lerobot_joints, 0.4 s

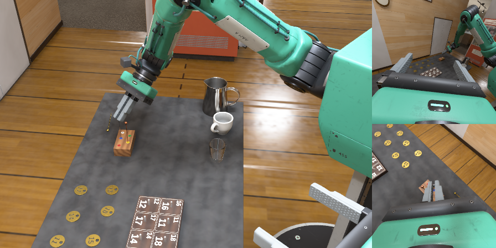R joints 134 21 116 121 107 67 -153, 400 -634 112, 70 -5 -71, 6 -99 13, 6. L joints 62 16 -21 92 -72 75 -34, 611 25 406, -7 -100 -7, -100 7 -3, 110. Torso joints 538. Camera 966 166 830, -57 -54 -61, -69 72 1
{"right_j1.pos": 134.3, "right_j2.pos": 20.6, "right_j3.pos": 115.9, "right_j4.pos": 121.0, "right_j5.pos": 107.0, "right_j6.pos": 66.9, "right_j7.pos": -153.1, "right_grip.pos": 6, "left_j1.pos": 62.5, "left_j2.pos": 16.4, "left_j3.pos": -20.7, "left_j4.pos": 91.8, "left_j5.pos": -71.9, "left_j6.pos": 75.2, "left_j7.pos": -34.4, "left_grip.pos": 100, "t1.pos": 538.1}

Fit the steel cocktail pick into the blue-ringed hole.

{"right_j1.pos": 134.3, "right_j2.pos": 20.6, "right_j3.pos": 116.0, "right_j4.pos": 120.9, "right_j5.pos": 107.0, "right_j6.pos": 66.8, "right_j7.pos": -153.0, "right_grip.pos": 15, "left_j1.pos": 62.5, "left_j2.pos": 16.4, "left_j3.pos": -20.7, "left_j4.pos": 91.8, "left_j5.pos": -71.9, "left_j6.pos": 75.2, "left_j7.pos": -34.4, "left_grip.pos": 100, "t1.pos": 538.0}
